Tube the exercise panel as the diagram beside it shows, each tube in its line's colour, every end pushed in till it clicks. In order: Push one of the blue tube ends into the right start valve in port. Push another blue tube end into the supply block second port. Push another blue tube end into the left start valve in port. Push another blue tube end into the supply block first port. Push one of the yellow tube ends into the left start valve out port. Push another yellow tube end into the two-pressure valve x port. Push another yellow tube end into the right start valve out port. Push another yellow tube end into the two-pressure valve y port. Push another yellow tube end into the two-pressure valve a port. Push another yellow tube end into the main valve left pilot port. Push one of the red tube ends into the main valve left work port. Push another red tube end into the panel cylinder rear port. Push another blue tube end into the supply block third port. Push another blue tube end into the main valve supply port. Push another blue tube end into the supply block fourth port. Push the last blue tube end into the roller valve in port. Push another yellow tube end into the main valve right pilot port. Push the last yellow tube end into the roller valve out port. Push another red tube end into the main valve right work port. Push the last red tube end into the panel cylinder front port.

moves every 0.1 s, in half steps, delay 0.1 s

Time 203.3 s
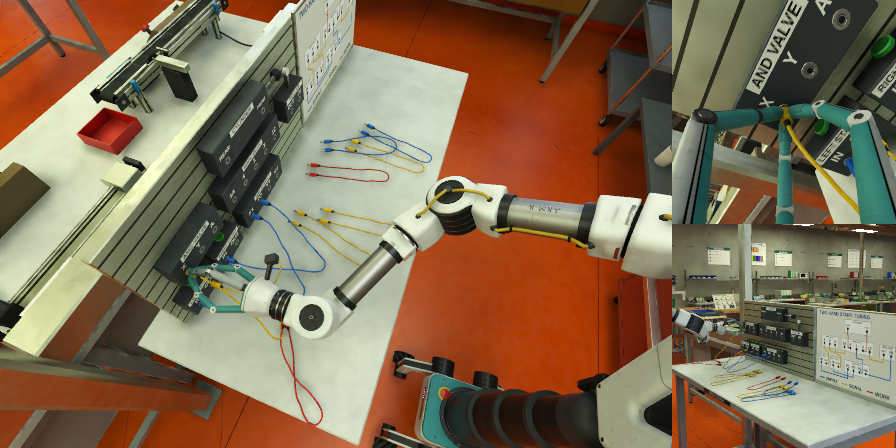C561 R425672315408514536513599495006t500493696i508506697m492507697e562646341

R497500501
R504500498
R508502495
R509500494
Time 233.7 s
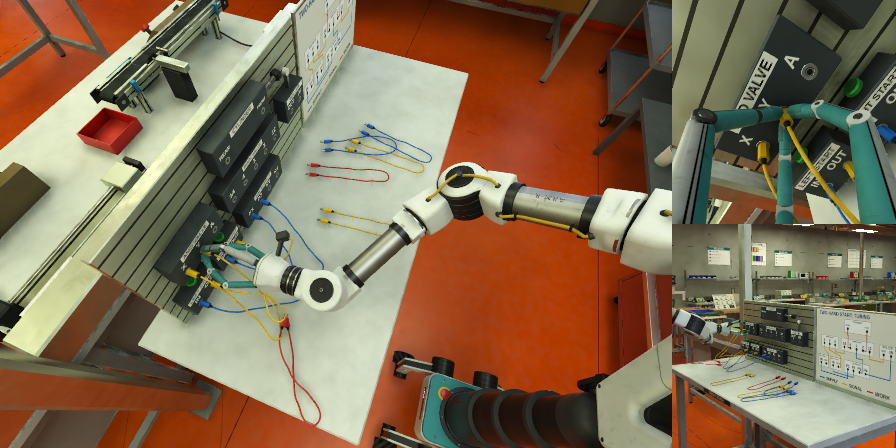C561 R429672329408514537513599495006t500493697i508506697m492506697e569646350

R513500494
R514500492t500521491i472484486m528484486
R513498494
hold
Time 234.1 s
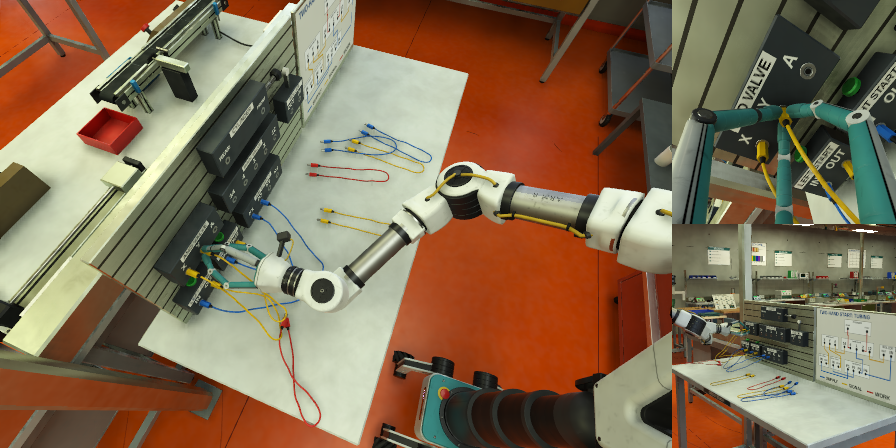C561 R430672328408514537513599495006t500492697i508505698m491505698e570646351

hold
R505496496
hold
hold
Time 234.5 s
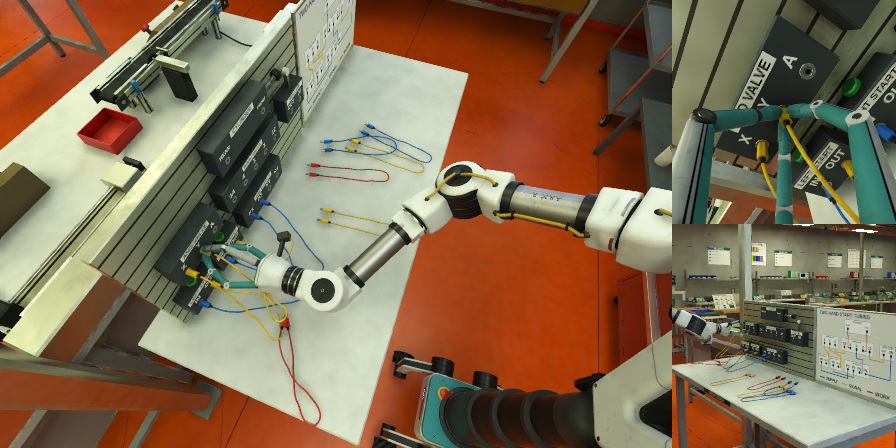C561 R430672328408514537513599495006t500492697i508505698m491506698e570646351

R505496496
R502496497
hold
hold
hold
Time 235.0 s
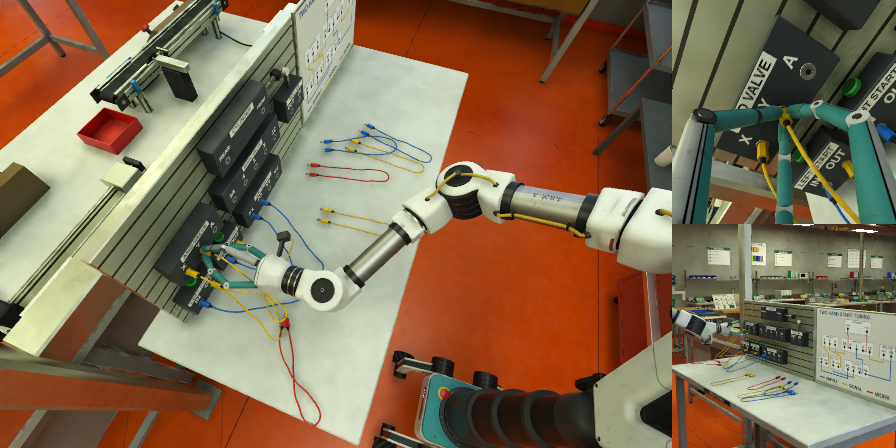C561 R430672329408514537513599495006t500492697i508505698m491506698e570646351

R502496497
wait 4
Rt500512496i484491493m516490493
Rt500501500i498499500m502499500
Rt500499500i501500500m499500500
Rt500499500i501500500m499501500
R501498498t500498499i501500499m499501499
Rt500498500i502501500m498501500
Rt500490501i509505500m492504500
Rt500489502i510505501m491504501
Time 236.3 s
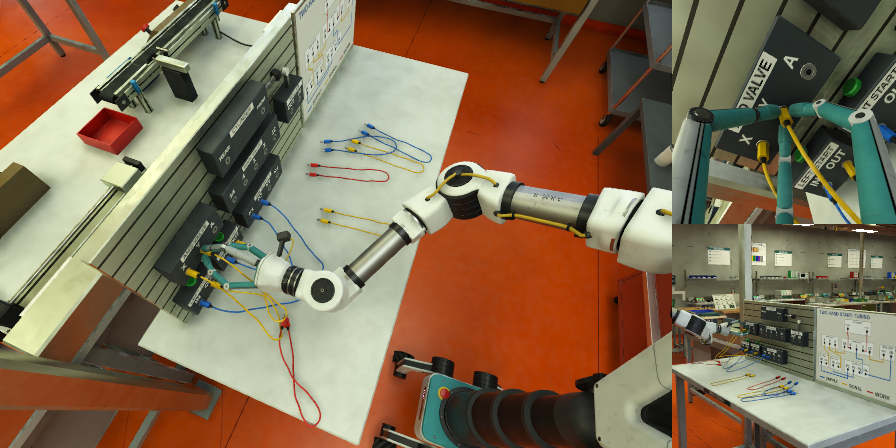C561 R430672328408514537513599495013t500489697i511507698m488508698e570646351

Rt500491502
Rt500495501m497501501
R509494494
R524490489
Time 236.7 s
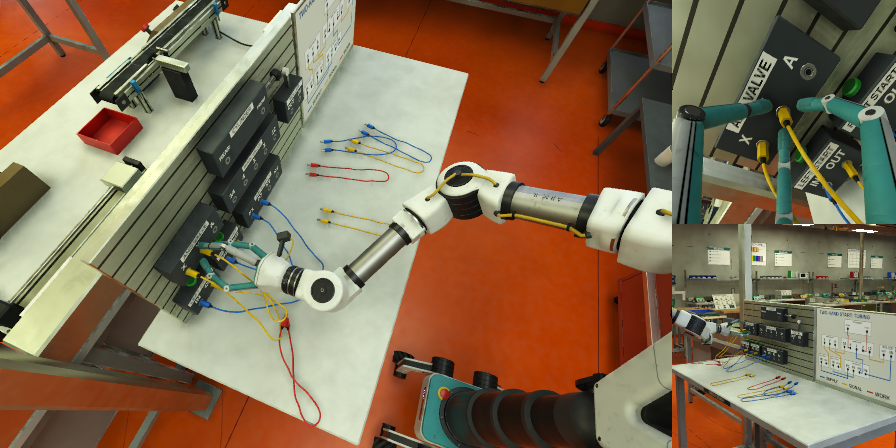C561 R430672329408514537513599495034t500478699i520512699m480512699e570646351

R544482483
R565472480
R588474480499498497500
R616492496496498491500
